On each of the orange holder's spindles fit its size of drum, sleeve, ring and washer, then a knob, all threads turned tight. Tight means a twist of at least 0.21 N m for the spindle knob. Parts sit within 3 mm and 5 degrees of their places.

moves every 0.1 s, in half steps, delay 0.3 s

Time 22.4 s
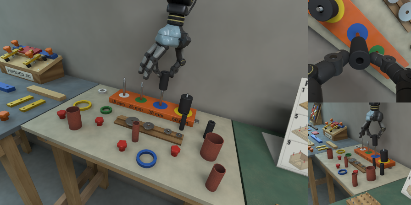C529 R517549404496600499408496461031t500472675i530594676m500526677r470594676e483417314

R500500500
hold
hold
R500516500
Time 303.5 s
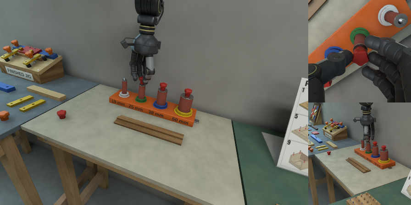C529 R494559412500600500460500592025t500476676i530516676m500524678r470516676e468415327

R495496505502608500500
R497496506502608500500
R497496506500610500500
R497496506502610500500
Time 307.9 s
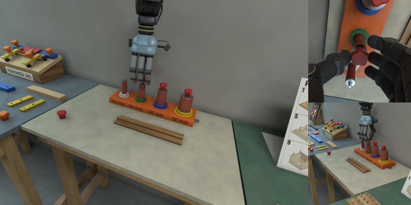C529 R494559412501600500487500401026t500475675i530521677m500524678r470521677e497430313

R498500496500600500500t500511497r500498500
R498498496502602500500
R498498498500604500500
R498498498500604500500
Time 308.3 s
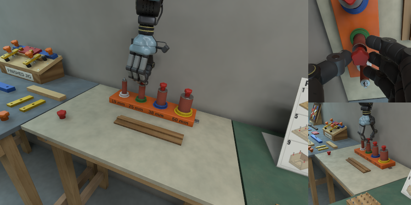C529 R494559412500600500449500414025t500476675i530518676m500524678r470518676e493427314

R498498498500604500500
R496498498502606500500
R496498498500606500500
R496498498500606500500e459480521
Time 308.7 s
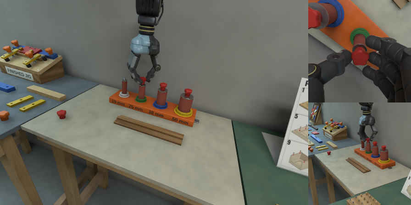C529 R494559412500600500403500476025t500476676i530518676m500524678r470517676e484421319

R496498498500606500500m500491497
R496496498500606500500
R494498499500604500500i500498500m500490497r500499500
R494496501500604500500m500489497
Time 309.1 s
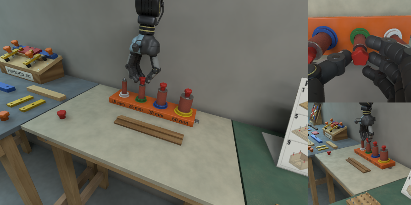C529 R494559412500600500412500547025t500476676i530518676m500524679r470517676e476417323

R494496501502606500500
R496496502502608500500
R496496502500608500500
R496496503500608500500
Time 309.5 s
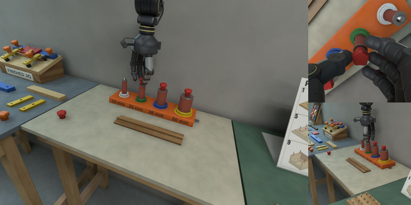C529 R494559412500600500466500594025t500476676i530516676m500525679r470516676e467414327

R496496503500610500500
R496496503500610500500e457496521
R498496504500610500500
R498496504502610500500
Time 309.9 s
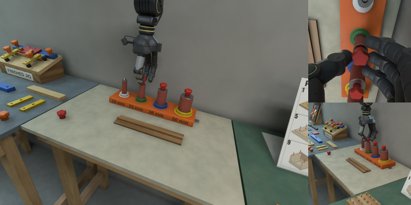C529 R494559411500600500539500592025t500476676i530516676m500524679r470516676e458413332

R498494504502610500500
R498494504500606500500t500509497m500490497r500499500
R500496504500574500500t500504499m500496499
Rt500499500m500500499r500501500
